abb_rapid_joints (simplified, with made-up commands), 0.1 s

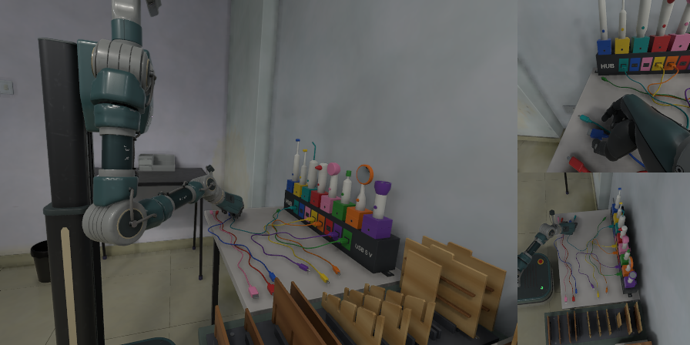R joints -5 13 -45 110 -15 -46 81, 402 115 20, 16 63 -76, 98 -21 3, 22, tips 15 21 124, 15 73 126, 6 43 74, -10 40 66, -22 39 60. Torso joints 771. Base. Camera 153 -820 355, 35 92 -17, 94 -34 6
MoveAbsJ [-4.5,13.5,-45.3,109.5,-15.4,-46.3,80.6], v10, fine, tool0;
g_MoveTo 22.4;
Set_thumb [15.3,20.7,124.2];
Set_index [14.8,73.2,125.6];
Set_middle [6.2,43.0,73.5];
Set_ring [-9.6,40.2,66.1];
Set_little [-21.6,38.9,59.8];
Set_torso [771.1];
Set_base [0.0,0.0,0.0];

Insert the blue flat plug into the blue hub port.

MoveAbsJ [-4.7,13.3,-45.2,108.7,-15.8,-45.4,80.8], v40, fine, tool0;
g_MoveTo 22.1;
Set_thumb [15.1,20.4,124.2];
Set_index [14.9,73.5,125.7];
Set_middle [6.1,43.2,73.8];
Set_ring [-9.7,40.2,65.9];
Set_little [-21.4,38.9,59.9];
